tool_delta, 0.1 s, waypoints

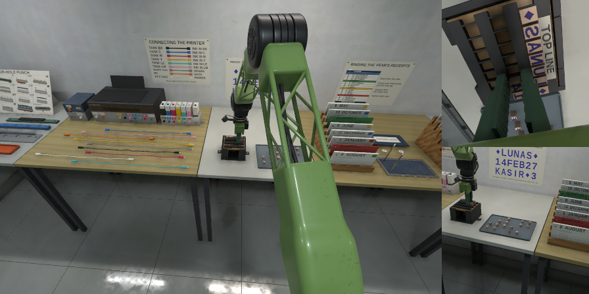R 95 710 891, 0 100 0, 8 0 100, 17. Base. Camera 794, 0 64 77, 100 0 0

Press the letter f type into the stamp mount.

R491498469500500500500 B500499500
